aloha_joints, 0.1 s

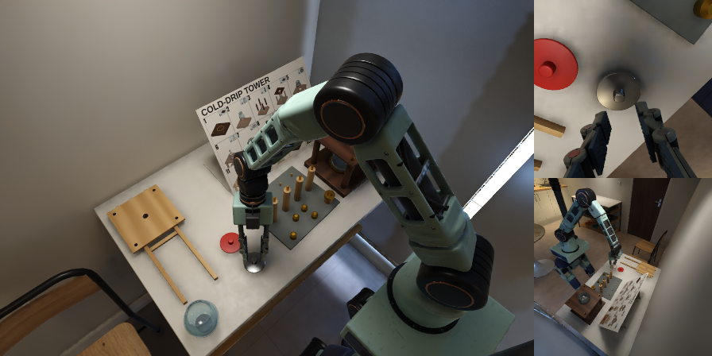R joints -19 37 -7 115 30 44 30, 387 162 69, -25 22 -94, -66 -75 0, 34. Torso joints 400. Base. Camera 79 401 914, 45 -41 -80, -67 -75 1
[-0.337, 0.639, -0.129, 2.007, 0.515, 0.776, 0.526, 0.24, 0.400, 0.000, 0.000, 0.000]

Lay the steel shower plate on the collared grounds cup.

[-0.335, 0.639, -0.130, 2.005, 0.514, 0.777, 0.525, 0.24, 0.400, 0.000, 0.000, -0.001]
